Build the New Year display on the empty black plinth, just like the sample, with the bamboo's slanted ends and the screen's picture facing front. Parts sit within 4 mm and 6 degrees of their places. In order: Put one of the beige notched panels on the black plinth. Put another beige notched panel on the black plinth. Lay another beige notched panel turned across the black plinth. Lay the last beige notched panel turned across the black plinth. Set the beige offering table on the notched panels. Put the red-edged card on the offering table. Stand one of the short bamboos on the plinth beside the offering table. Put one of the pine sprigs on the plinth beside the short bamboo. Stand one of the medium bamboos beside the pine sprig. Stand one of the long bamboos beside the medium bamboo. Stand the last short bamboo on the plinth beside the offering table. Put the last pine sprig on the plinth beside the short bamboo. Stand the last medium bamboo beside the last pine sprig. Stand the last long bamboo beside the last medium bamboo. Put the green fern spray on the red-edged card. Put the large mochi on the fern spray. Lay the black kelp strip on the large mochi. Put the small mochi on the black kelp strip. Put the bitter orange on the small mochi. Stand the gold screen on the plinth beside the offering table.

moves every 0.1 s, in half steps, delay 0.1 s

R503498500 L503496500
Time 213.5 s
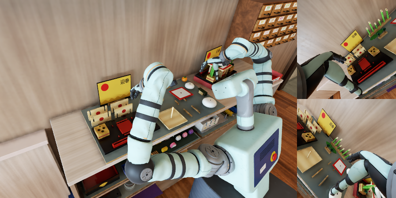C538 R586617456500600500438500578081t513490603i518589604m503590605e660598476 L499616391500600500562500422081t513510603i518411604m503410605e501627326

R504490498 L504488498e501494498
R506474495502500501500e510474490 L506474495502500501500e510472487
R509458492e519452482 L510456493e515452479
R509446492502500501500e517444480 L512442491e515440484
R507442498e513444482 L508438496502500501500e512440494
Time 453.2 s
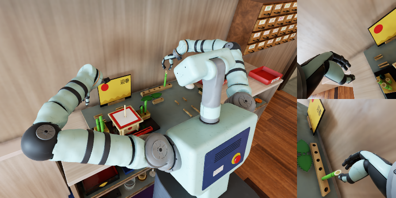C538 R540650528500600500413500549023t512522605i520557606m505557605e611588467 L434632408500600500579500439022t513478605i520443605m505443605e442590319

R502538497
R501530498
R501520498
hold
R502500497
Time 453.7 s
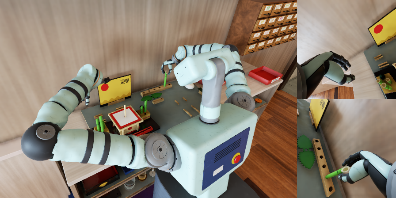C538 R540659528501600499412501548023t512522605i520557606m505557605e610592469 L434632409500600500579500439022t513478605i520443605m505443605e442590319

hold
Rt500506500i500493499m500495500
hold
Rt500506500i500493500m500495500
Rt500505500i500495500m500495500
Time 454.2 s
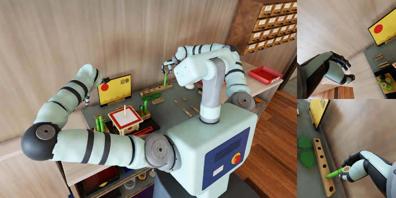C538 R540660528501600499412501548013t513526605i520551605m505553605e610592469 L434632408500600500579500439022t513478605i520443605m505443605e442590319

Rt500505500i500495500m500495500
Rt500502500i500497500m500495500
Rt500503499m500499499
Rt501508497i499497498m500498498
Rt501513495i499495497m500496497
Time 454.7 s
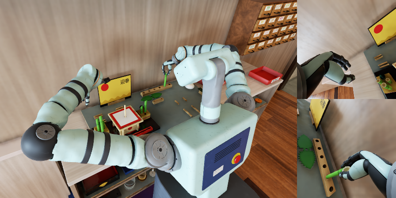C538 R540660528500600499412501548008t512528605i520548606m505549606e610592469 L434632408500600500579500439022t513478605i520443605m505443605e442590319

Rt501510497i499496498m500496498
R501488498
R502476497i499495499
R502468497
R502466497
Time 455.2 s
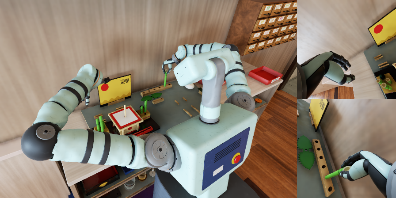C538 R540657528500600499412501548007t513530604i521548605m505549605e610592469 L434632408500600500579500439022t513478605i520443605m505443605e442590319

R501472498
Rt501510497i498495498
R501494498m500495498
hold
hold
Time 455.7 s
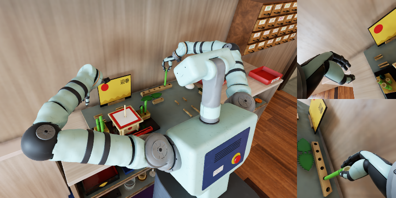C538 R540653528500600499412501548007t513530604i520548605m505549605e611590468 L434632408500600500579500439022t513478605i520443605m505443605e442590319

R501476494
R496456486t501511497i499494498
R484444468t501511496
R472440444500498500500
R463448421500482500500t501512496m500494498
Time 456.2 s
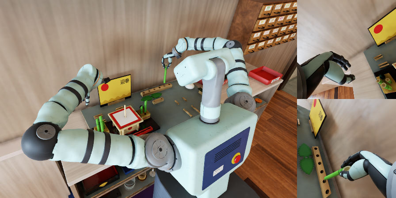C538 R537643523500600500412500548006t513530604i520548605m505549605e611585465 L435632409500600500579500439022t513478605i520443605m505443605e442590319

R462464411500462500500
R469478422499444502500
R480488440497428501500m499494497
R488494453497420501500
R489496459497418501500
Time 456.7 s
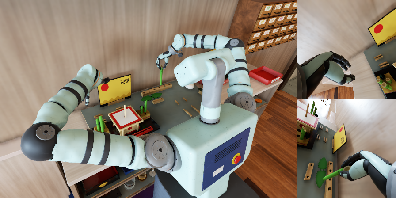C538 R529637504501600500400501501006t513530604i520548605m505549605e612582464 L434632408500600500579500439022t513478605i520443605m505443605e442590319

R491498460497420501500
R493498461499420502500
R494498462499420502500
R494498462497420501500
R495498465498420499500
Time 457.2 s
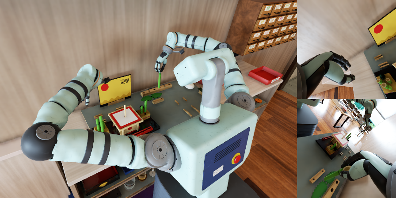C538 R526636493500600500427500432006t513530604i520548605m505549605e601590468 L434632408500600500579500439022t513478605i520443605m505443605e442590319

R495500465498420499500
R496500463498418499500
R497498461498418499500
R495498460498420499500
R496500459498420499500
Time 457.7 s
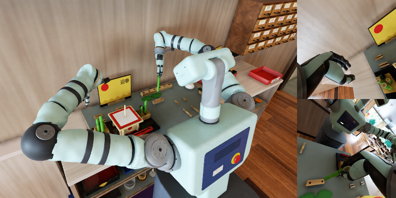C538 R524636484501600500496500400006t513530604i520548605m505549605e581593465 L434632408500600500579500439022t513478605i520443605m505443605e442590319

R499500458498420499500
R499500458498420499500
R498500452500420500500
R497500445501422498500
R495498432501426498500
